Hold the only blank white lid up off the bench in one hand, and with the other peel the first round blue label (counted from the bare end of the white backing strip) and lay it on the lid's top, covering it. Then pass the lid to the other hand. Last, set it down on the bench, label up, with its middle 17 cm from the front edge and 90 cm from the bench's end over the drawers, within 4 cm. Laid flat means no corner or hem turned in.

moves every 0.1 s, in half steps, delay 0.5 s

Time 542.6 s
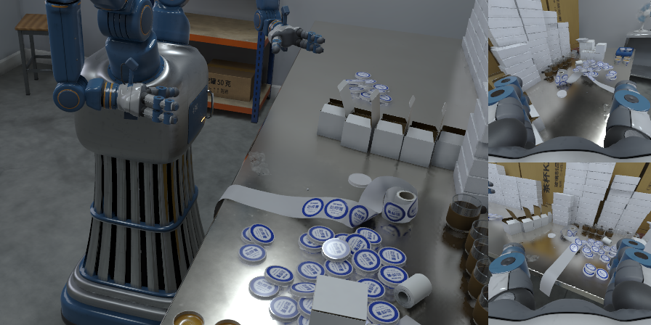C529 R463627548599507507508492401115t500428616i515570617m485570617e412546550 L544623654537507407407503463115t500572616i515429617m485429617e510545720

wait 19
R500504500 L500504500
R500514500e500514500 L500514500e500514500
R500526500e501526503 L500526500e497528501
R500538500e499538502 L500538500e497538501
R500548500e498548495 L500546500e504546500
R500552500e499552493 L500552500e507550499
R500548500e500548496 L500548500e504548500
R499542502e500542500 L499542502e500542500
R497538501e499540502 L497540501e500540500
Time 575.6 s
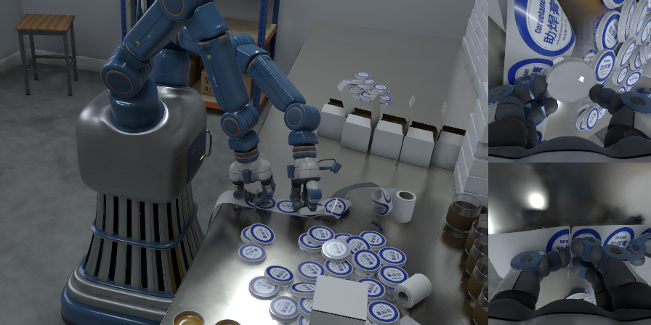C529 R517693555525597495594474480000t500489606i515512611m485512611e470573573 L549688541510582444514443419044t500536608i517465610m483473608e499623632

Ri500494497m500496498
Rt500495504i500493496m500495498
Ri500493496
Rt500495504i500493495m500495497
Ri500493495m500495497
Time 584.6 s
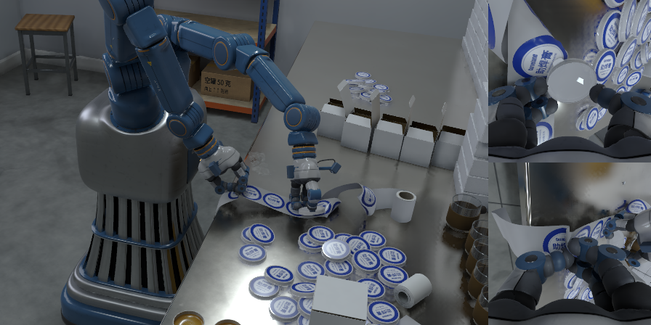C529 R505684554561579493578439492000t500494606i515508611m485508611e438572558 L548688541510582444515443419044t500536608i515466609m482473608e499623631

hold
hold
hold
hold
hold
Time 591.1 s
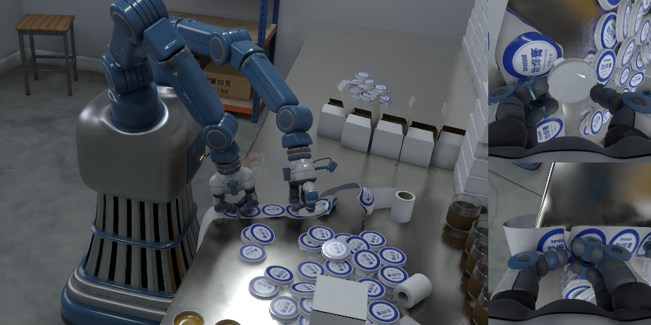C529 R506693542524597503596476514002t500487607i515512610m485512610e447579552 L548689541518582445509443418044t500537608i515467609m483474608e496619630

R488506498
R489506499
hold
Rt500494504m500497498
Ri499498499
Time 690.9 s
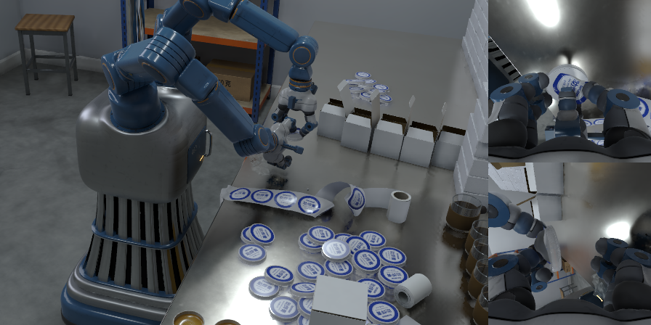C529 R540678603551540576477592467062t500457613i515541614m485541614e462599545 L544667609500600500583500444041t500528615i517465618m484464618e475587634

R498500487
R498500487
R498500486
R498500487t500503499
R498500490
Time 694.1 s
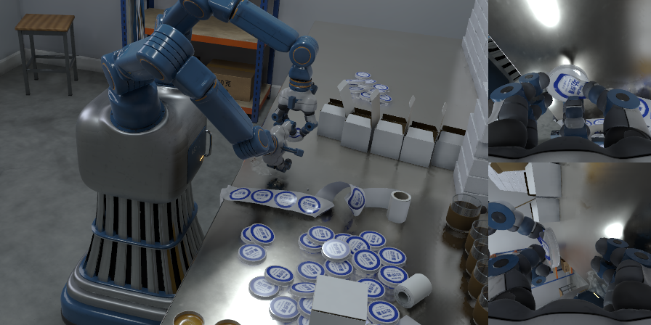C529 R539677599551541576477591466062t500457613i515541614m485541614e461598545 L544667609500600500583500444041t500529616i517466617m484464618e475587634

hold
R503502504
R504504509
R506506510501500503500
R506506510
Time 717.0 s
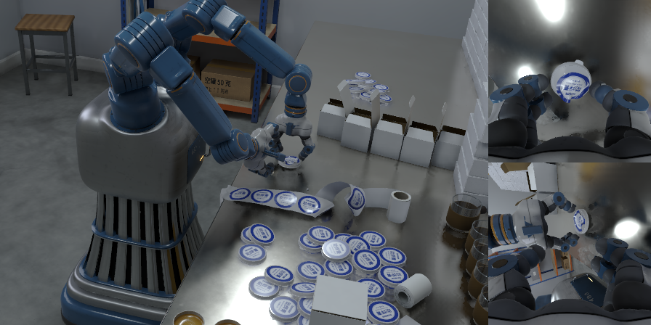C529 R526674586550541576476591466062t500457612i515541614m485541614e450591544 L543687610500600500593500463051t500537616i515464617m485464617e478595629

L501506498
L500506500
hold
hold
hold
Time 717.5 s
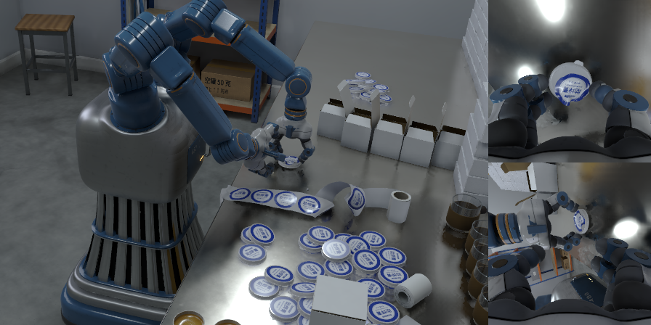C529 R526674586550541576476591466062t500457612i515541614m485541614e450591544 L543689610499600500593500463051t500537616i515464617m485464617e478597628

Lt500495500i500505500m500499500
hold
Li501500500
Lt500495500i500499500
Lt500495500
Lt500495500
Lt500495500
Lt500494500
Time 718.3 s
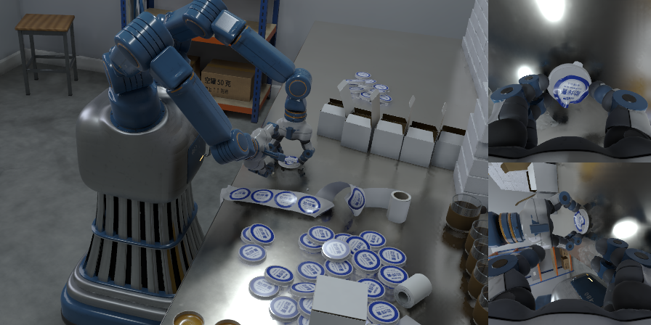C529 R526674586550541576476591466062t500457612i515541614m485541614e450591544 L543690610500600500593500463049t500536616i515465617m485464617e478598628

Lt500494500
Lt500494500
Lt500494500
Lt500494499m500500501
Lt500497499i500503500m500502500
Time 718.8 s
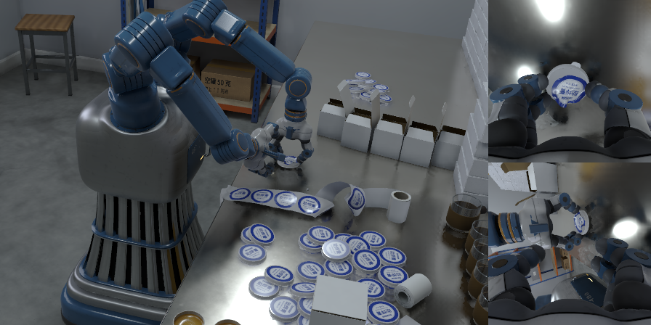C529 R526674586550541576476591466062t500457612i515541614m485541614e450591544 L543690610500600500593500463045t500531616i515464617m485463617e478598628

Lt500491496i500509498m500508499
Lt500487493i500515496m500513497
Lt500484491i500516495m500514496
hold
hold
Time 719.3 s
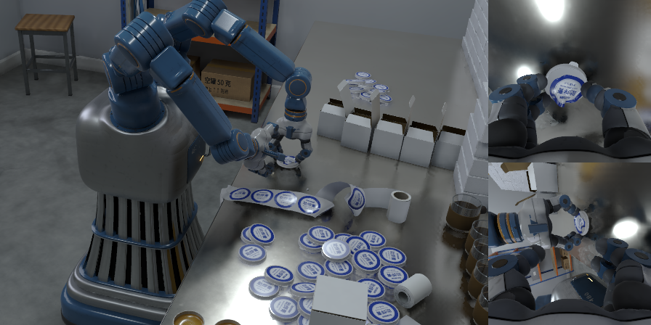C529 R526674586550541576476591466062t500457612i515541614m485541614e450591544 L543689610500600499593500463042t500526617i515462618m485462617e478598628

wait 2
L500500500
L500494500
L500484500497502501500
L500474500495504502500
R501498503 L502464501490506506500
R504498505497500501500 L502456501484510510500
R507496508494500503500 L504446500478512511500
R510492512490500506500 L506440501476514512500
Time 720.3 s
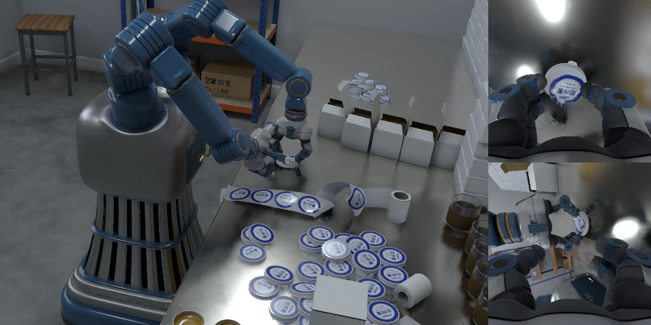C529 R526674586550541576476591466062t500457612i515541614m485541614e450591544 L543689610500600500593500463041t500526616i515462618m485462618e478597628

R513492514487498507500 L506438501476516512500
R515492515486496509500 L504442500477514513500
R517492516486498509500 L504464500486508509500
R516492517486498509500
R514492516486498509500
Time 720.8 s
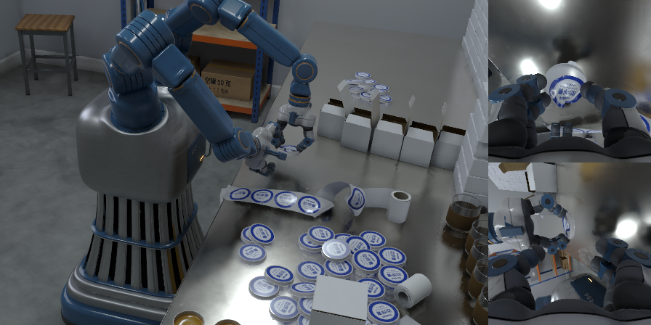C529 R527674587549545575474589464062t500457612i515541614m485541614e451589546 L544677609492599486589501455041t500526616i515462618m485462618e483586638

R515492515486498509500 L497500501500500500500
R517490516485498508500
R515492515486498506500
R509494509
hold
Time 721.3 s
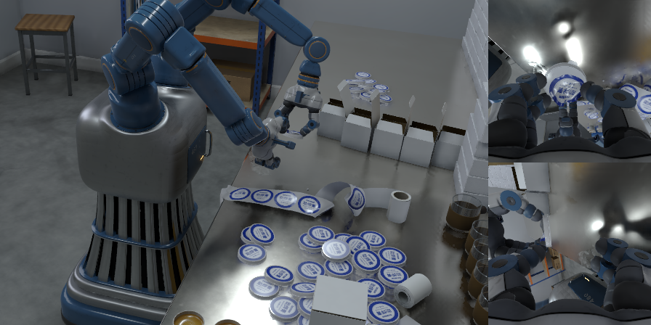C529 R531671591544557569468582452062t500457612i515541614m485541614e456582553 L545667609483595474585500447041t500526616i517462618m483462618e487582644

R500500500
hold
R499498502499500502500
hold
R506502505
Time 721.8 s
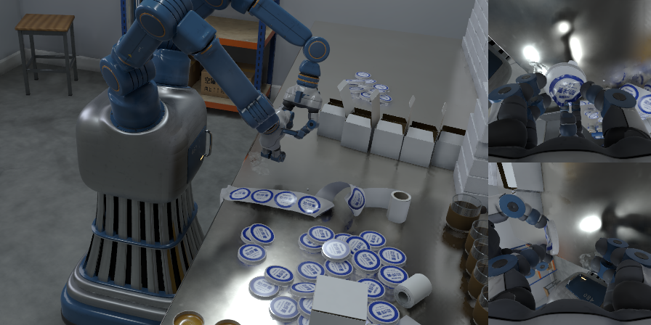C529 R535670594539566564465575444062t500457612i515541614m485541614e459578558 L545667610483595474585500447041t500526616i517462618m483462618e487582644

R515510515
R519514519499500502500
R518514518
R512514511499500502500
R507514504
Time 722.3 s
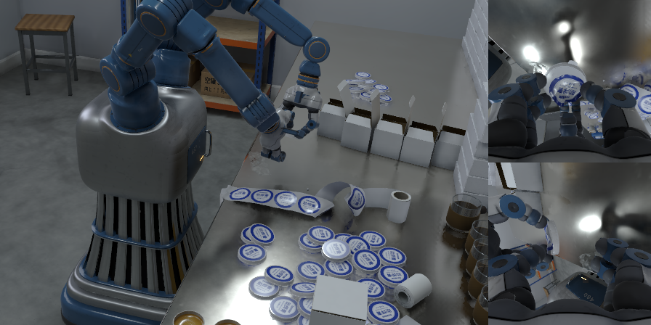C529 R535670594539567563465574443062t500457612i515541614m485541614e459578558 L545667610483595474585500447041t500526616i517462618m483462618e487582644

R504510500
R502506496
R501502494
R502500492
R499498493
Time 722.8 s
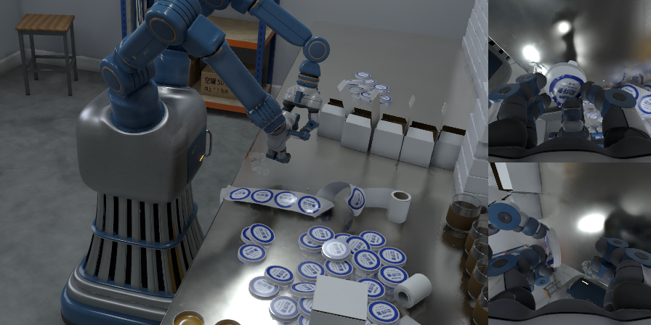C529 R539673598538568563464574443062t500457612i515541614m485541614e464581559 L545667610483595474585500447041t500526616i517462618m483462618e487582644

R498498495t500500501
R496498495
R495496497
R493494501
R494494503
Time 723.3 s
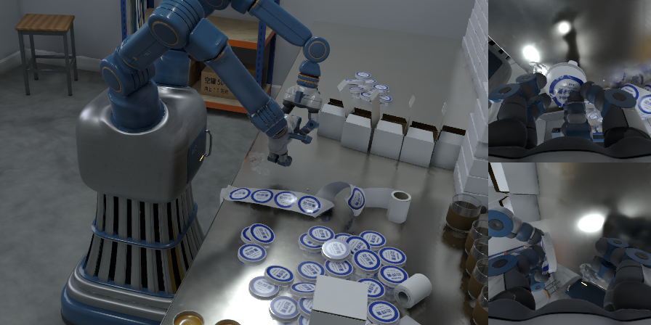C529 R540675597538568563464574443062t500457612i515541614m485541614e465582558 L545667610483595474585500447041t500526616i517462618m483462618e487582644

R495494504
hold
hold
hold
R502500510
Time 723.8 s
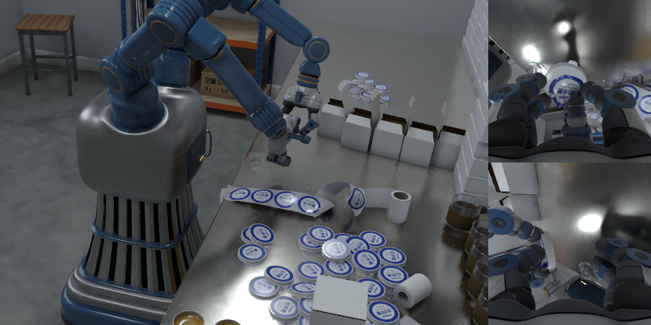C529 R539674596538568563464574443062t500457613i515541614m485541614e464582558 L545667610483595474585500447041t500526616i517462618m483462618e487582644

R504502518
R505504521
R504506518
R502508514
R499508511
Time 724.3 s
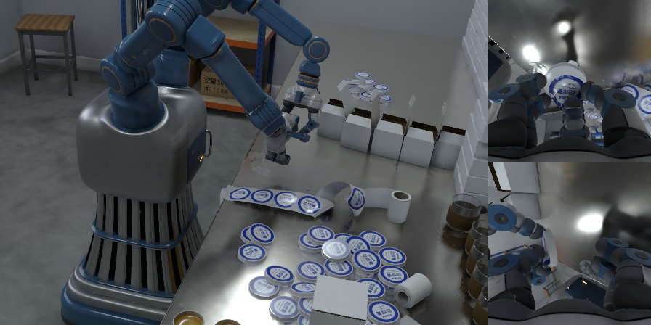C529 R538673597538568563464573443062t500457613i515541614m485541614e464581558 L545667610483595474585500447041t500526616i517462618m483462618e487582644

R498506504
R496502500
R495500497t500500499
R493498496
R491498495t500501499
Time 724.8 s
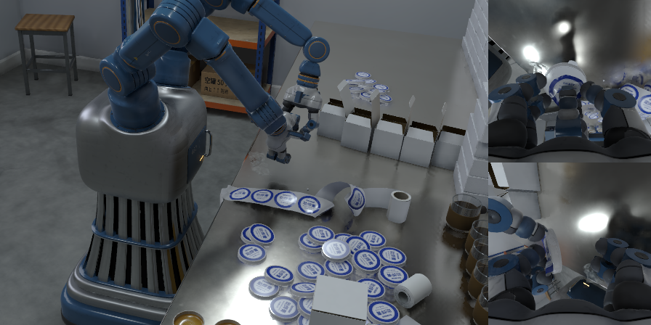C529 R539675602538568563464573443062t500457613i515541614m485541614e466582559 L545667610483595474585500447041t500526616i517462618m483462618e487582644

R493498496
R493496496
R493496496
hold
Rt500501500
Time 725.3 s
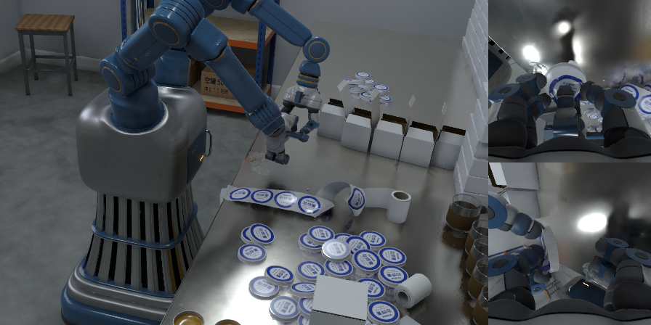C529 R538676601538568563464573443062t500456612i515541614m485541614e466582558 L545667610483595474585500447041t500526616i517462618m483462618e487582644

hold
hold
hold
hold
hold
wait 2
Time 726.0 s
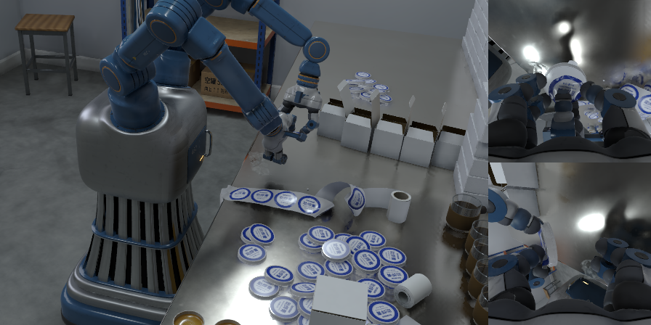C529 R537675601538568563464573443062t500457613i515541614m485541614e464581558 L545667610483595474585500447041t500526616i517462618m483462618e487582644

hold
Rt500502501
hold
hold
Rt500501500 L500498500
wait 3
R499502502
R500502504
R499502506
R499502506t500500499
R499502506
R498502508
R498502508
R499502506
R499502506
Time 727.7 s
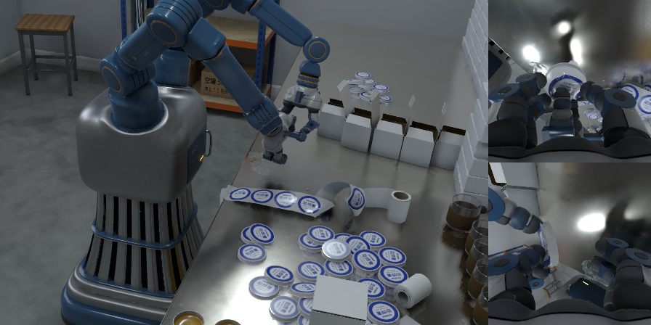C529 R537675601538568563464574443061t500457613i515541614m485541614e464582558 L545667610483595474585500447041t500526616i517462618m483462618e487582644

R500502509
R500502509
R499502506t500500501
hold
R499500502
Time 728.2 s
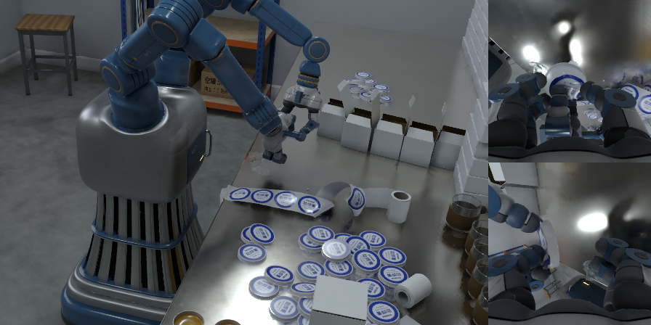C529 R537676603538568563464574443062t500457612i515541614m485541614e465582558 L545667610483595474585500447041t500526616i517462618m483462618e487582644

hold
Rt500501500
hold
R501494498
R503488495
R503486490
R501486485
R497484480
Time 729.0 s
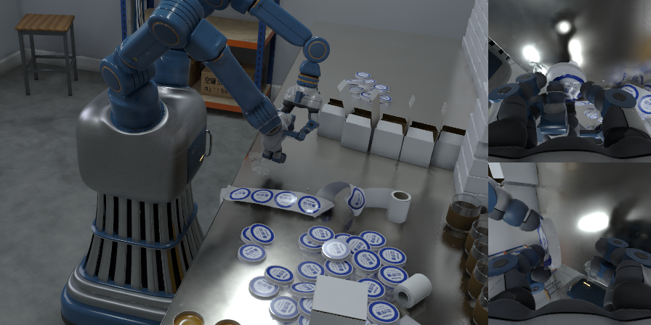C529 R537676604538568563464574443062t500457613i515541614m485541614e465582558 L545667610483595474585500447041t500526616i517462618m483462618e487582644

R494484477
R493484474
R494486477
R496492487
R498496495
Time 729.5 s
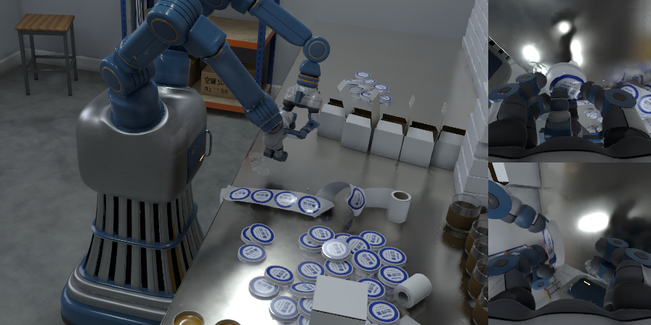C529 R537673602538568563464574443061t500457613i515541614m485541614e464580559 L545667610483595474585500447041t500526616i517462618m483462618e487582644

hold
hold
hold
hold
hold
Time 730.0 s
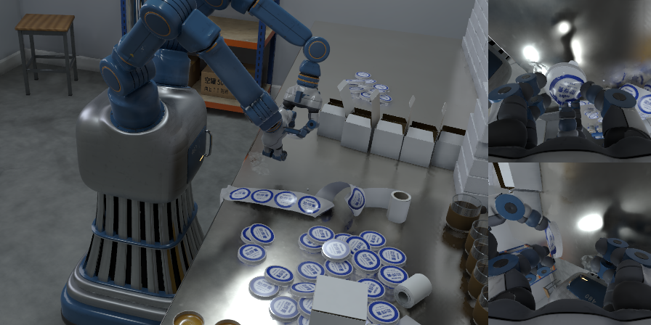C529 R536670597538568563464573443061t500457613i515541614m485541614e461578560 L545667610483595474585500447041t500526616i517462618m483462618e487582644

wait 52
R503508511501500498500
R509516521505500496500
R509520521
R507516517504500497500
R502514513
R501512507
R502508505501500498500
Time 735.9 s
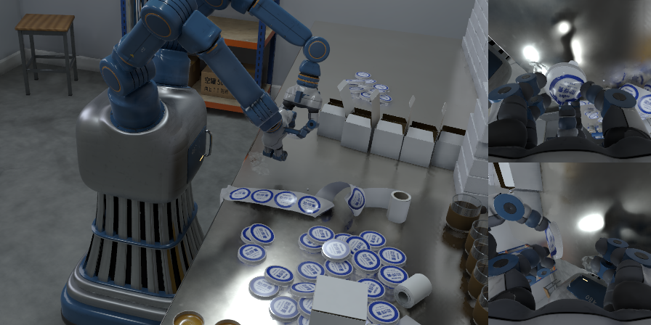C529 R537671598539567564464574443061t500457613i515541614m485541614e462579559 L545667610483595474585500447041t500526616i517462618m483462618e487582644

R502506505
R500504504
R500502504
R499502506
R501502507
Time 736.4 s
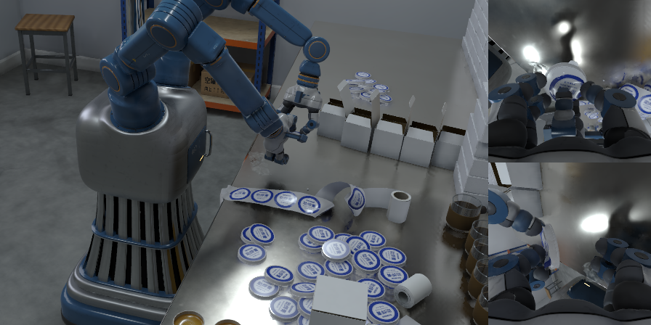C529 R538676602540565565466576445061t500457613i515541614m485541614e465583557 L545667610483595474585500447041t500526616i517462618m483462618e487582644

R501502507 L500498500
R501502507
R501502507
R501502507
R501502507
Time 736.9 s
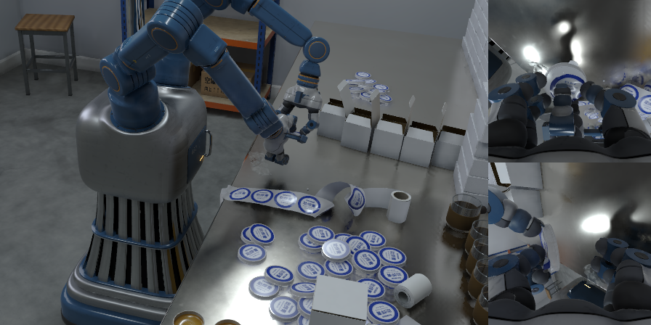C529 R538677603540564565466577445062t500457613i515541614m485541614e465585556 L545667610483595474585500447041t500526616i517462618m483462618e487582644

R501500507t500499500
R501498507
R500496504
R499490497
R498486490t500501500
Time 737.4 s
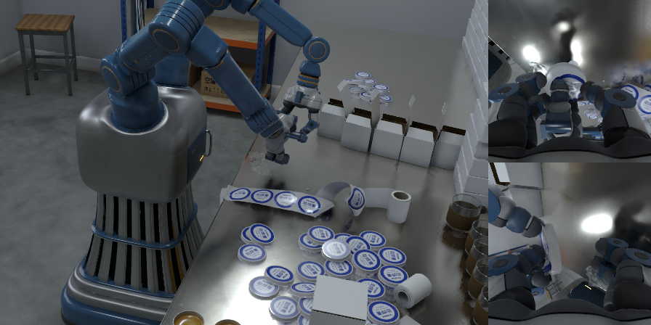C529 R539677605540564565466577445062t500457613i515541614m485541614e466585556 L545668610483595474585500447041t500526616i518462618m483462618e487582644

R497486480
R493486474
R492484469
R492484469
R495490479
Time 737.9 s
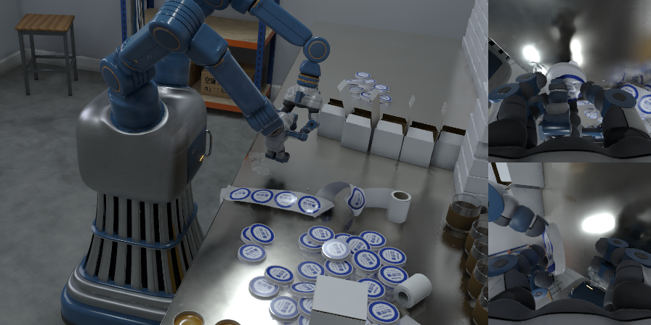C529 R539676605540564565466577445062t500456613i515541614m485541614e466584557 L545667610483595474585500447041t500526616i518462618m483462618e487582644

hold
hold
hold
hold
hold
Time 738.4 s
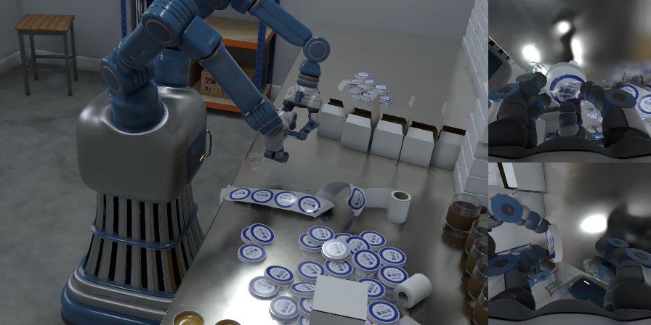C529 R537672598540564565466577445061t500457613i515541614m485541614e462581557 L545667610483595474585500447041t500526616i518462618m483462618e487582644

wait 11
R500506500
R501514503
R501514503
R499510502
R496506503
R494502503
R493500505
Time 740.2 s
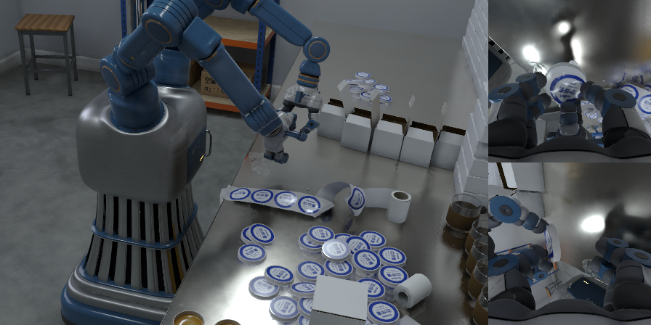C529 R537673598540564565466577445061t500457613i515541614m485541614e463582557 L545667610483595474585500447041t500526616i518462618m483462618e487582644

R493500505t500499500
R494500503
R494500503
R494500503
R494498503t500501500
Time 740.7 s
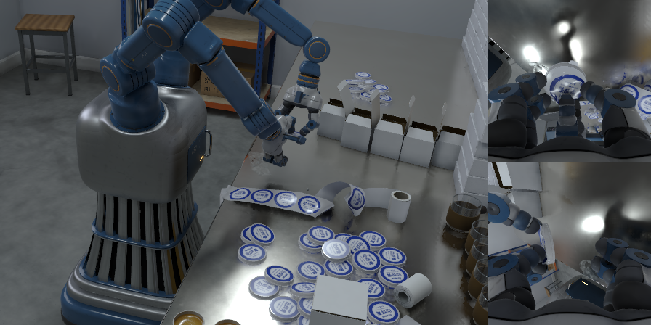C529 R537675598540564565466577445062t500457613i515541614m485541614e463583556 L545667610483595474585500447041t500526616i518462618m483462618e487582644

R494496503
R495494502
R498492495
R501488489t500501500
R502486483
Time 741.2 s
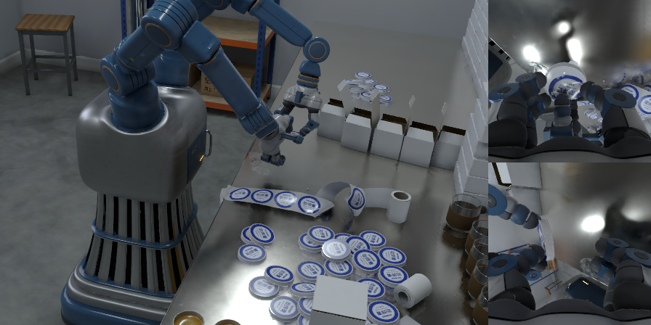C529 R535675599540564565466577446063t500456613i515541614m485541614e462583556 L545667610483595474585500447041t500526616i518462618m483462618e487582644

R501484480
R501490485
hold
hold
hold
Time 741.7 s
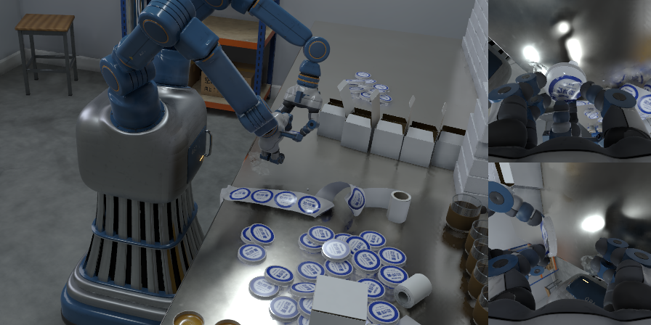C529 R535673597540564565466577445062t500457613i515541614m485541614e460581557 L545667610483595474585500447041t500526616i518462618m483462618e487582644

R501498503509500496500t500503498i500497498m500498498
R502496505516500490500t500508495i500492495m500492495e489528469
R501496503518502487500t500512495i500488495m500489495
R500496504518500487500t500501500i500499500m500499500
R501494507520500488500t500506498i500495499m500495499
R503496506519500490500t500502499i500498499
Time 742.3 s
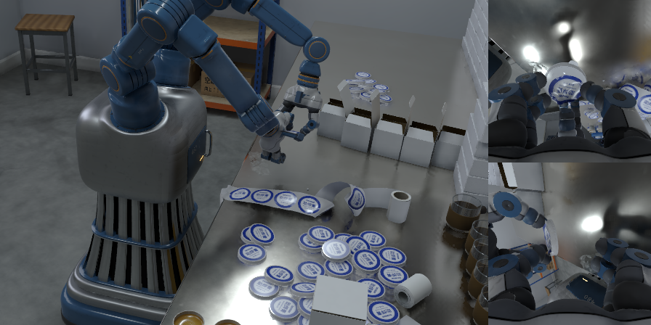C529 R535671595540564565466577445062t500457613i515541614m485541614e460580557 L545667610483595474585500447041t500526616i518462618m483462618e487582644

R502496505517500489500t500502498i500498498m500498498
R502496505518500487500t500504499i500497499m500497499
R501498507517500489500t500504498i500496498m500496498
R503500508514500491500t500510495i500491497m500491497
R506500510510500494500t500501500i500499500m500499500
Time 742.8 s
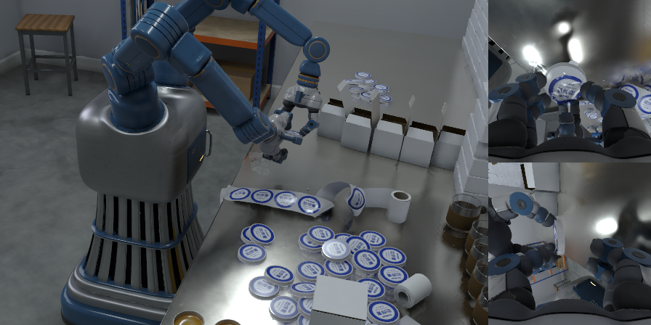C529 R535670597546548575474588459047t500464610i515534611m485535611e457588549 L545667610483595474585500447041t500526616i518462618m483462618e487582644

R508502511507500495500t500506498i500495499m500495499
R508502515504500497500t500497502i500502501m500502501
R510504516t500497502i500501501
R510504519
R510504516
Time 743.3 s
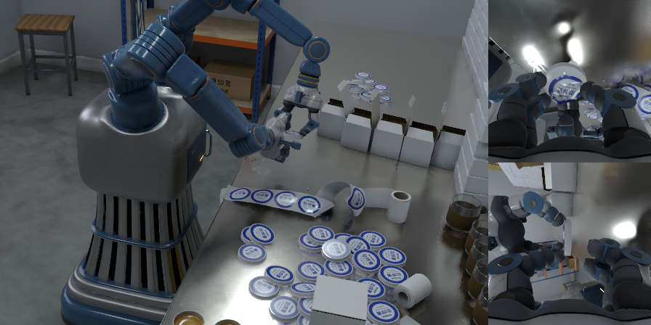C529 R536670599550530581484595474033t500472606i515528608m485527608e456599542 L545667610483595474585500447041t500526616i518462618m483462618e487582644

R504502509
hold
hold
R502500501t500505500i500495500m500496500
hold
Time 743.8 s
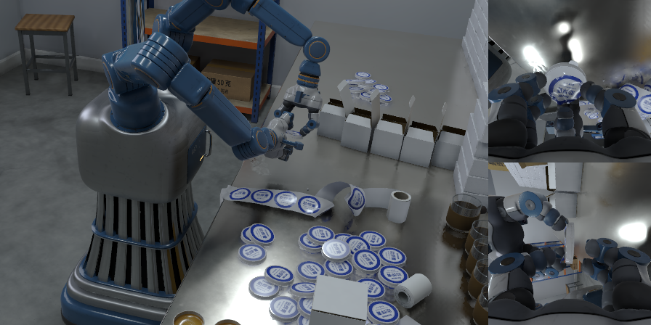C529 R539671602550528582485596477034t500471607i515528609m485528609e459601542 L545667610483595474585500447041t500526616i518462618m483462618e487582644

R502500501t500505500m500496500
Rt500505500i500495500m500496500
Rt500505500i500495500m500496500
R499500502t500505500i500495500m500496500
Rt500505500i500495500m500495500
Rt500505500i500495500m500495500
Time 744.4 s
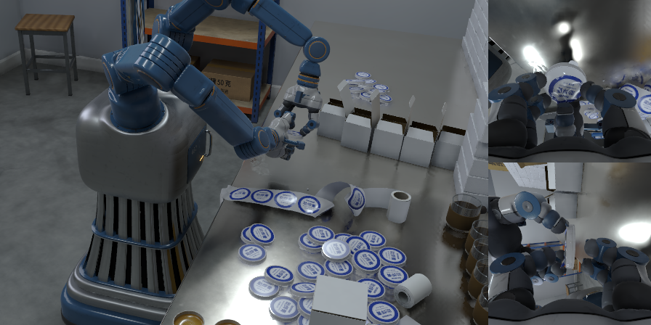C529 R540671604550528582485596477031t500472608i515526609m485527609e460602542 L545667610483595474585500447041t500526616i518462618m483462618e487582644

Rt500505500i500495500m500495500
Rt500505500i500495500m500495500
Rt500505500i500494501m500495500
Rt500505500i500493503m500495500
Rt500506500i500496501m500494502
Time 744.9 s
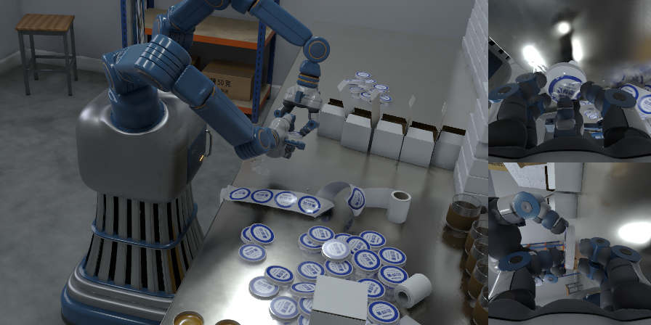C529 R540672604550528582485596477019t500479608i515520609m485522609e460602542 L545667610483595474585500447041t500526616i518462618m483462618e487582644

R500500500t500502499i500497499m500499500
Rt500504497i500494498m500497498
Rt500506496i500492497m500495496
hold
Lt500488493i498513496m501512496
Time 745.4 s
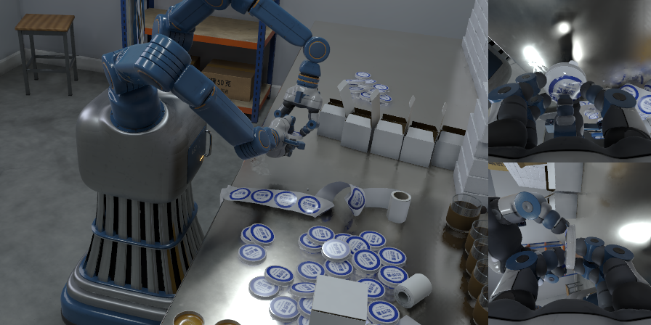C529 R540671604550528582485596477007t500485609i515513612m485515610e460602542 L545668610483595474585500447041t500526616i518462618m483462618e487582644

Rt500505497i501494497m499496498 Lt500495499i499507499m500507499
Rt500504497i501495497m499497498 Lt500509507i499496503m500495503
Lt500507508i500498504
Lt500505506i500499503
Lt500500503m500496501
